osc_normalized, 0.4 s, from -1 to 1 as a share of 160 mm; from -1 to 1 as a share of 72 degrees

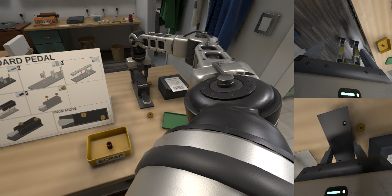R 412 -588 61, 0 0 -100, -71 -71 0, 58. L 367 168 315, 0 0 -100, 0 -100 0, 110. Base. Head -61 40. Camera 81 -74 449, 37 -67 -64, -87 -49 0

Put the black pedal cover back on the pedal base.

[0.001, -0.001, -0.052, 0.000, 0.000, 0.000, 0.14, 0.000, 0.000, 0.000, 0.000, 0.000, 0.000, -1.00, 0.000, 0.000, 0.000, 0.000, 0.000]
